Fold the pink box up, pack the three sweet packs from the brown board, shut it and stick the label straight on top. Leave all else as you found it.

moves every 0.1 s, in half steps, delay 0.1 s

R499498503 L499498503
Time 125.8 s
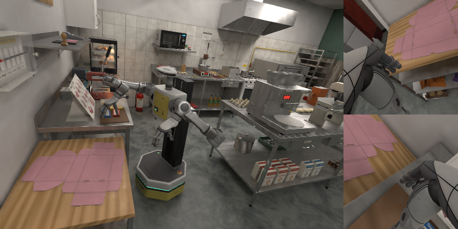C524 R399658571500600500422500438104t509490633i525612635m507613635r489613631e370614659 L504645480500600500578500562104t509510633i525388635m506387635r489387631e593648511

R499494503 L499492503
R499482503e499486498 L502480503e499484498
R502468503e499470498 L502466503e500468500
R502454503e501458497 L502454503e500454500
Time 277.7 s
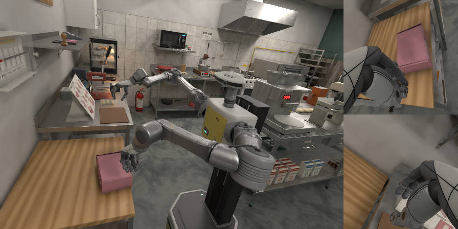C524 R419615556477597493408476470036t514525634i525576635m506577635r489577631e518579631 L476636404511599491576486436000t518452630i524440633m507437634r489434632e568580355

hold
hold
B498496500
Lt500501500 B496489500
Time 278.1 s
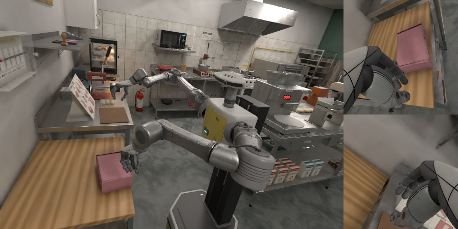C524 R419615556477597493408476470036t514525634i525576635m506577635r489577631e518579631 L476636404511599491576486436013t516464635i525435635m507434636r489434632e568581355

B493481501
B490473501
B487466500
B484459500
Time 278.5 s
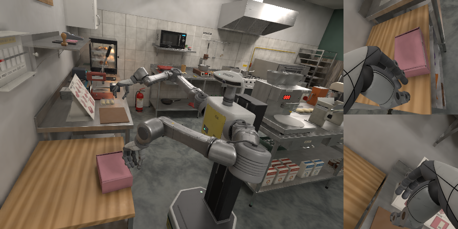C524 R419615565477597493408476470036t514525634i525576635m506577635r489577631e518579639 L477637413511599491576486436014t516465634i525435635m507434636r489434632e569580363

B482453501
B480447501
B478443501
B476439501
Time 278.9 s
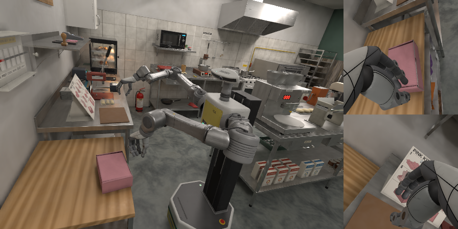C524 R420615587477597493408476469036t514525634i525576635m506577635r489577631e519579659 L478637436511599491576486436014t516465634i525435635m507434636r489434632e571580384

B475436501
B475434501
B475433501
B475433501
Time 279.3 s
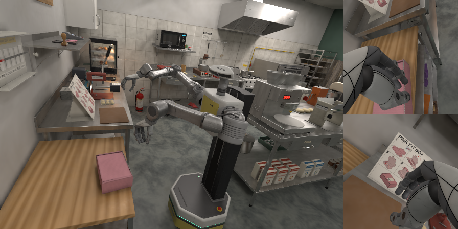C524 R422615617477597492408476469036t514525634i525576635m506577635r489577631e520579688 L480636465511599491576486437014t516465634i525435635m507434636r489434632e573581413

B474434500
B475436500
B477440501
B478443501
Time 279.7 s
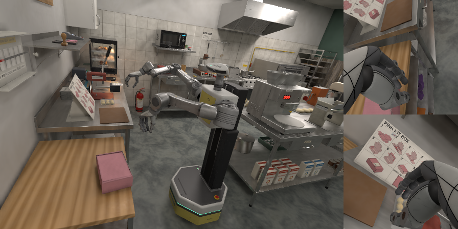C524 R423615647477597492408476469036t514525634i525576635m506577635r489577631e521579718 L482636495511599491576486437014t516465634i525435635m507434636r489434632e574581443

B480448501
B482453501
B485460501
B487467500
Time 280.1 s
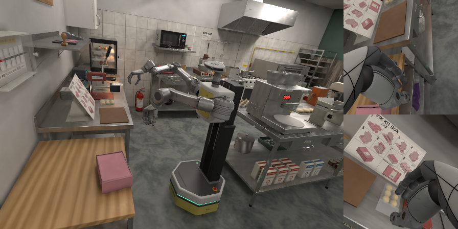C524 R424615669477597492408476469036t514525634i525576635m506577635r489577631e522579742 L483636518511599491576486437014t516465634i525435635m507434636r489434632e576581467

B490474500
B493482500
B496490500
B499495500
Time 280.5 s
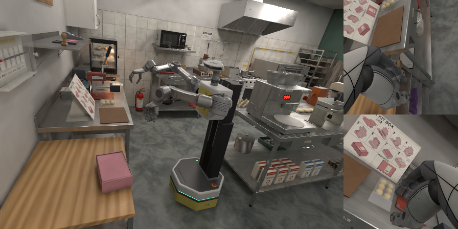C524 R424615680477597492408476469036t514525634i525576635m506577635r489577631e522579754 L483636528511599491576486437014t516465634i525435635m507434636r489434632e577581480

B500493500
B500485500
B499476501
B499467501
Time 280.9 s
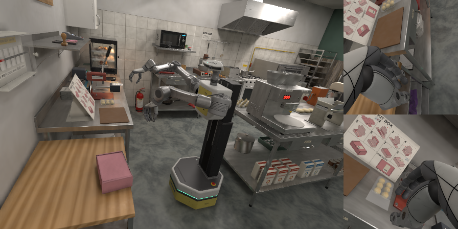C524 R423615683477597493408476468036t514525634i525576635m506577635r489577631e522579758 L482637531511599492577486437014t516465634i525435635m507434636r489434632e576581484

B499459500
B499452500
B498446500
B498440500
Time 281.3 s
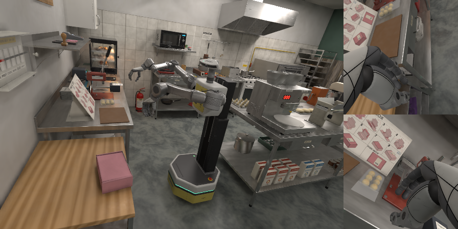C524 R418615701477597493408476469036t514525634i525576635m506577635r489577631e517579774 L477637550511599491577486437014t516465634i525435635m507434636r489434632e571581500

B498436500
B498432501
B497430501
B497429500
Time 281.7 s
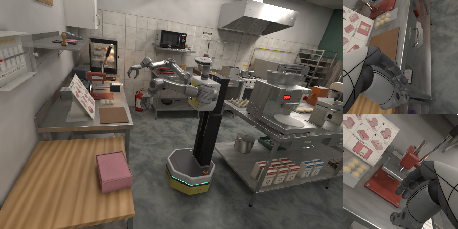C524 R409615732477597492408476468036t514525634i525576635m506577635r489577631e507579808 L468637580511599491577486437014t516465634i525435635m507434636r489434632e561581533

B498430500
B498431500
B498432500
B498436500
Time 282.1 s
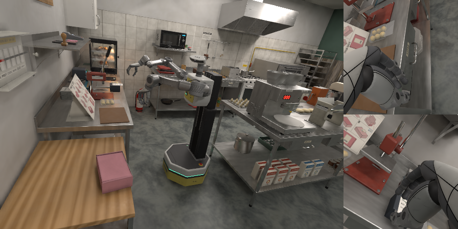C524 R401615757477597492408476468036t514525634i525576635m506577635r489577631e500579829 L460636606511599491577486437014t516465634i525435635m507434636r489434632e555581555

B498441501
B498446501
B498453500
B499460500
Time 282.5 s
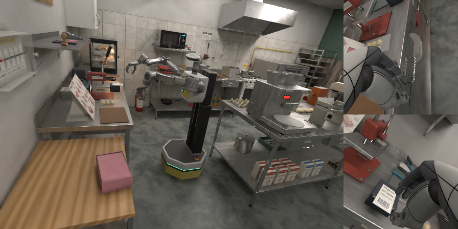C524 R393615783477597492408476468036t514525634i525576635m506577635r489577631e491579858 L453636632511599491577486438014t516465634i525435635m507434636r489434632e547581584

B499468500
B499477500
B499485500
hold
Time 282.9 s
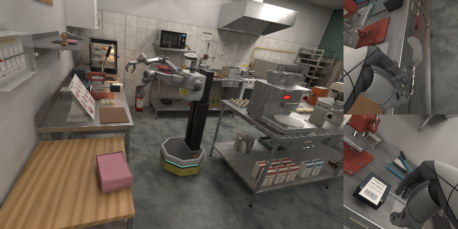C524 R390615793477597492408476468036t514525634i525576635m506577635r489577631e488579867 L450636641511599491577486438014t516465634i525435635m507434636r489434632e544581593

hold
hold
hold
hold
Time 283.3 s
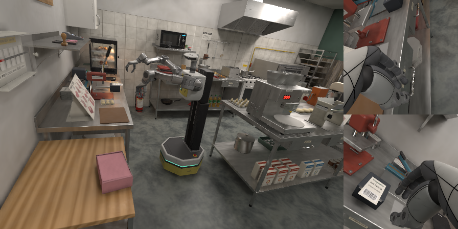C524 R390615792477597492408476468036t514525634i525576635m506577635r489577631e488579869 L450637641511599491577486438014t516465634i525435635m507434636r489434632e543581594

hold
hold
hold
R500522486495502515500
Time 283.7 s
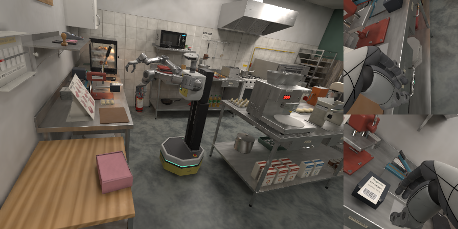C524 R390615793477597492408476468036t514525634i525576635m506577635r489577631e488579869 L450636642511599491577486438014t516465634i525435635m507434636r489434632e543581594

R500546474490502530500t500501500
R501560468487500536500
R503562467487500539500
R504564465486500537500
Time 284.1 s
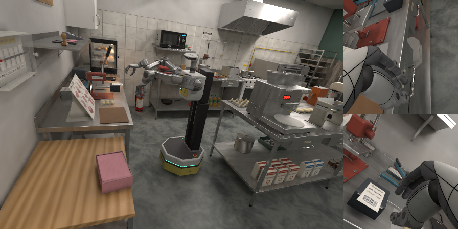C524 R389624788457590487415456472035t514525634i525576635m506577635r489577631e489584871 L450636642511599491577486438014t516465634i525435635m507434636r489434632e543581594

R502564466486498537500r500499500
R501564464486498537500t500504500i500498500m500499500
R501560468486500535500t500501500i500499500
R502538480492500521500
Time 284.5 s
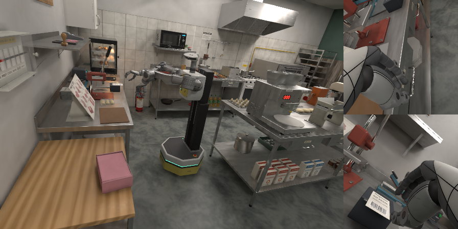C524 R388637780435573479430432477032t515527634i525575635m506576635r489576631e485601871 L450636642511599491577486438014t516465634i525435635m507434636r489434632e543581594

Rt500498500i500501500
hold
hold
R496514498495500515500t500502500i500499500r500499500e494530494
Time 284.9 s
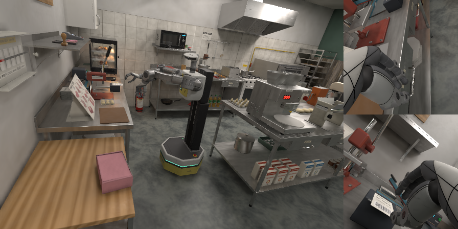C524 R387640779431569478435427478034t515526634i525576635m506576635r489576631e483609870 L450636642511599491577486438014t516465634i525435635m507434636r489434632e543581594

R491532496491500527500t500506499i500497500m500498500r500498500
R486542497489500531500t500502500
R485540495489500531500t500503500r500497500
R484536493490500530500t500498501m500499500r500499500
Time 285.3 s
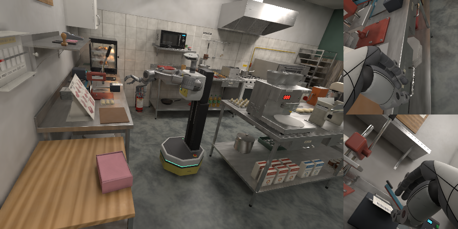C524 R384646778420553474449416483028t515529634i525573635m506574635r489574631e482619868 L450636642511599491577486438014t516465634i525435635m507434636r489434632e543581594

R480532491493500523500t500502500i500497500m500496500r500497500
R472526489496500512500i500498500m500499500r500497500
R466518488t501508498i500496499m500498499r500495500
R466508488t500502500i500498500m500498500r500498500
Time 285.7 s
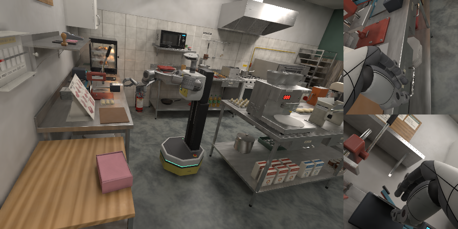C524 R378652776413541472461409487024t515531634i525571635m506572635r489570631e480633863 L450636642511599491577486438014t516465634i525435635m507434636r489434632e543581594

R473502491t500502501i500496501m500496501r500498500e479506478
R487498494i500498501m500496501
Rt500503499i500498499m500499499
Rt500501500i500499500m500499500
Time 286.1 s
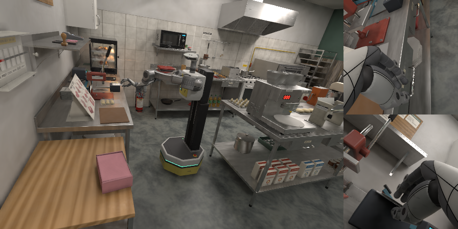C524 R373653774413541472461409487017t516534634i525567636m506567636r489568631e477635860 L450637642511599491577486438014t516465634i525435635m507434636r489434632e543581594

Rt500501500i500497500m500498500r500499500
R502498499t500503500i500496500m500496500r500495500
Rt501504500i500494500m500495500
Rt501504500i500495500m500495500r500495500
Rt500503500i500495500m500495500r500495500
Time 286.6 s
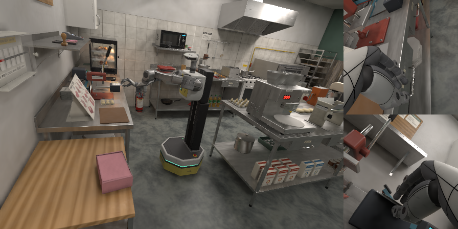C524 R373653774413541472461409487008t516538634i525562636m506563635r489563631e477635859 L450636642511599491577486438014t516465634i525435635m507434636r489434632e543581594

Rt501503500i500494500m500495500r500495500
Rt501503500i500499500m500495500r500495500
Rt501504500m500495500r500496500
Rt500501500i500496499m500499499r500496500
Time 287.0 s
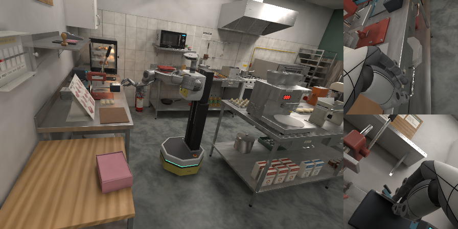C524 R373652774413541472461409487001t517541634i525558636m506558636r489558631e477634859 L450636642511599491577486438014t516465634i525435635m507434636r489434632e543581594

Rt500506498i499492498m500498498r500495500
Rt501511495i498489496m500496497r500498499
Rt501515494i497489495m500495497r500497498
Rt501514494i498490496m500496498r500496498
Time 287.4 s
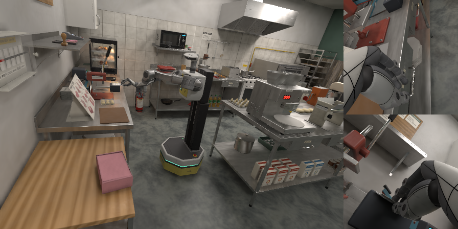C524 R373652774413541472461409487000t517542634i525557636m507557635r489555632e477634859 L450636642511599491577486438014t516465634i525435635m507434636r489434632e543581594

R503498501t501514495r500498499
R503488501499500506500t501514495
R504474500496500512500t501514495r500498499
R506462501495500515500t501513495
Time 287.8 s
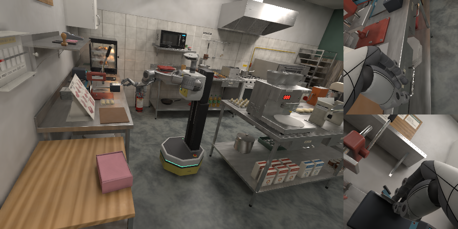C524 R373651774412539472463408488000t517543633i526556636m507557634r489555631e477635859 L450637642511599491577486438014t516465634i525435635m507434636r489434632e543581594

R510454501495500515500t501513496
R514448503495500515500t500512496
R518444505493500516500t500512496e500488504
R535440511495500518500t500512496e510482515
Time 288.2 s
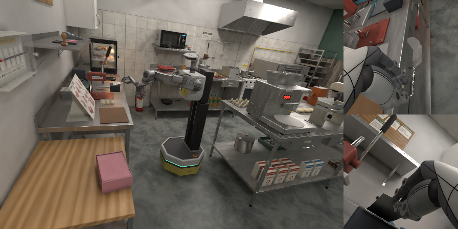C524 R375642774409529471473404491000t518544633i526555635m507557635r489553631e477634860 L450636642511599491577486438014t516465634i525435635m507434636r489434632e543581594

R551440513495500518500t500512496e517478523
R538460512t500512495m499495498
Rt500512495
R502498499t500512496
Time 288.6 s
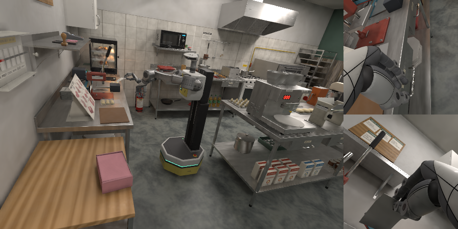C524 R382631777406518470483402494000t518544633i526555635m507557635r489553630e480629864 L450636642511599491577486438014t516465634i525435635m507434636r489434632e543580594

Rt500512496
R501496497t500512495m500496498
R491488489504500488500t500512495
R481480481509500473500t500512495
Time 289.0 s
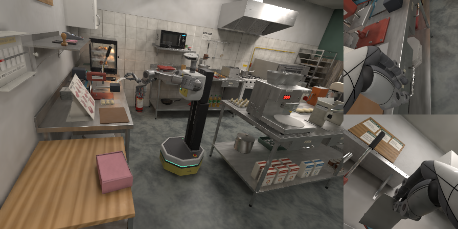C524 R382631777406518470483402495000t518544633i526555635m506557635r489553630e480629864 L450637642511599491577486438014t516465634i525435635m507434636r489434632e543580594

R485476476510498468500t500512496
R499478479512498466500t500512496
R525480487512500466500t500512496
R551486494512500466500t500512496
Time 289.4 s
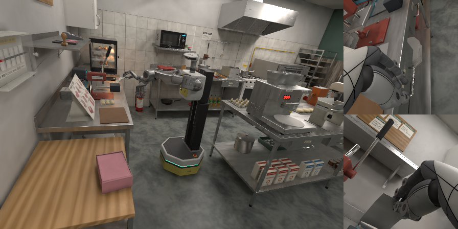C524 R379628772413540471462408488000t518544633i526555635m507557635r489553630e478623864 L450637642511599491577486438014t516465634i525435635m507434636r489434632e543580594

R574492501512500466500t500512495e521426527
R587496507512500466500t500512495e527422528
R592498508511500465500t500512495e532422525
R587498507510500468500t500512496
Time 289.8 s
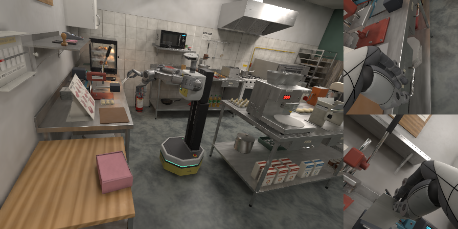C524 R393627773425562476441422481000t518544633i526555635m507557635r489553630e483607870 L450636642511599491577486438014t516465634i525435635m507434636r489434632e543580594

R555500505508500479500t500512496
Rt500512496
Rt500512496
R500498500t500512496
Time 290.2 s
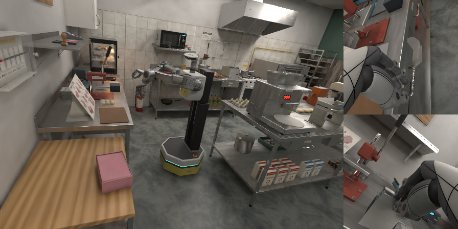C524 R405628774436574479430433477000t518544633i526555635m507557635r489553630e488598873 L450636642511599491577486438014t516465634i525435635m507434636r489434632e543581594

Rt500512495
Rt500512495
R503494501t500512495
Rt500512496
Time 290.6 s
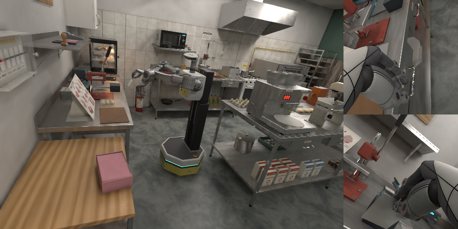C524 R405628774436574479430433477000t518544633i526555635m507557635r489553630e488598873 L450636642511599491577486438014t516465634i525435635m507434636r489434632e543580594

Rt500512496
Rt500512496
Rt500512496
Rt500512495
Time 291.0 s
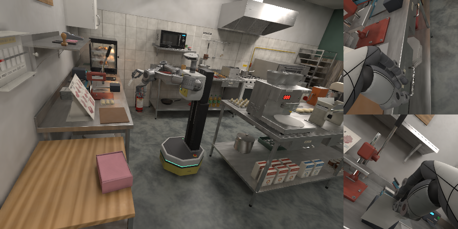C524 R405628774436574479430433477000t518544633i526555635m507557635r489553630e488598873 L450636642511599491577486438014t516465634i525435635m507434636r489434632e543580594

Rt500512495 B500501500
Rt500512495 B502505500
Rt500512496 B504511501
Rt500512496 B505517502
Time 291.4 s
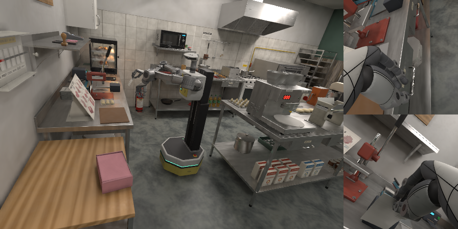C524 R405628773436574479430433477000t518544633i526555635m507557635r489553630e488598872 L450636641511599491577486438014t516465634i525435635m507434636r489434632e543580593

Rt500512496 B507523503
Rt500512495 B509528503
Rt500512495 B510534503
Rt500512496 B511539504
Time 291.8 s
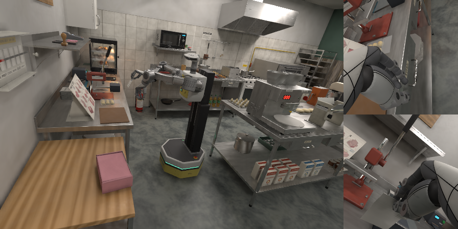C524 R405628760436574478430433476000t518544633i526555635m507557635r489553630e487598861 L451636628511599491577486438014t516465634i525435635m507434636r489434632e545581583

Rt499512496 B513544505
Rt499512496 B515548506
Rt499512495 B516552506
Rt499512495 B517556506
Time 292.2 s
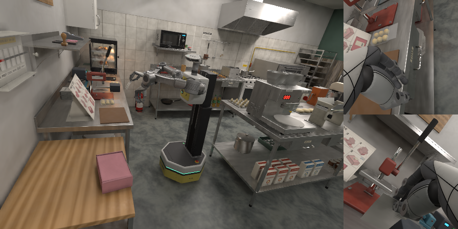C524 R406628737437574477430433475000t518544633i526555635m507557635r489553630e486598841 L454636606511599491578486439014t516465634i525435635m507434636r489434632e548581564

Rt499512495 B518560506
Rt499512496 B519563507
R503496498t499512496 B520565507
Rt499512496 B521568507
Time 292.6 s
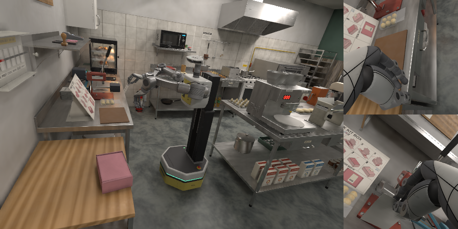C524 R407628707437574476431433474000t518544633i526555635m507557635r489553630e485598813 L457636576511599492579486441014t516465634i525435635m507434636r489434632e552580537

Rt499512495 B521570507
Rt499512495 B521571508
Rt499512495 B521571508
Rt499512496 B522571508
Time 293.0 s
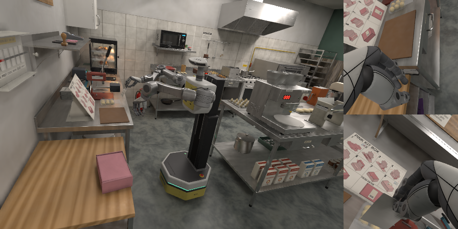C524 R409628671438574475431433472000t518544633i526555635m507557635r489553630e485598780 L462637542512599492581486443014t516465634i525435635m507434636r489434632e558580505

Rt499512496 B522571508
Rt499512496 B521571508
Rt499512495 B521570507
Rt499512495 B520567507
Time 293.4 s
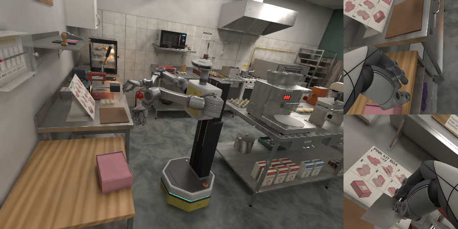C524 R412628635438574473432433471000t518544633i526555635m507557635r489553630e485598745 L468637508512599492582486445014t516465634i525435635m507434636r489434632e565580473

Rt499512495 B520565507
Rt499512496 B519562507
Rt499512496 B518559506
Rt499512496i498492497 B517556506
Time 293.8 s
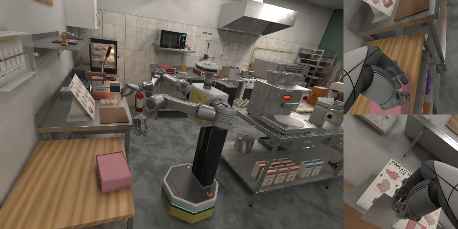C524 R415628603439574472433433469000t518544633i526555635m507557635r489553630e486597714 L474637476512599493583486446014t516465634i525435635m507434636r489434632e571580443

Rt499512495 B516552506
Rt499512495 B515548505
Rt499512496i497492497 B513543505
Rt499512496 B511538504
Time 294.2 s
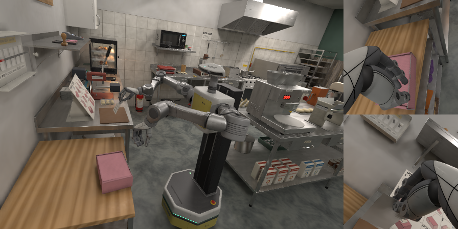C524 R418627578439574471433433468000t518544633i526555635m507557635r489553630e488597689 L479637452512599493584486448014t516465634i525435635m507434636r489434632e577580419

Rt499512496 B510533504
Rt499512496 B509528503
Rt499512496 B507522502
Rt499512495 B505516502
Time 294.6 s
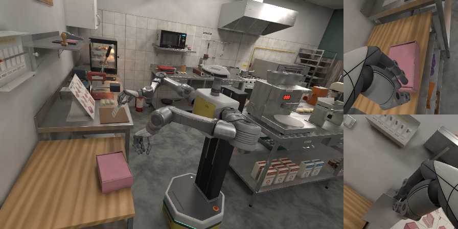C524 R421627562440574471433433467000t518544634i525555636m507557635r489553630e489597672 L483637437512599493585486449014t516465634i525435635m507434636r489434632e581580404

Rt499512495 B503510501
Rt499512495
Rt499512496
Rt498512496
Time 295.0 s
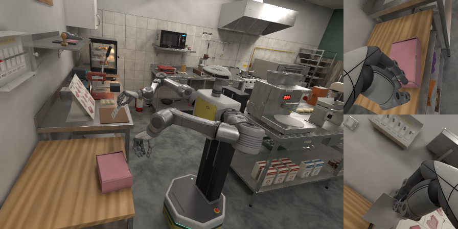C524 R421627558440574471434433467000t518544633i525555636m507557635r489553630e489597667 L484637433512599493585486449014t516465634i525435635m507434636r489434632e583580399

Rt498512496
Rt498512495
Rt498512495
Rt498512495
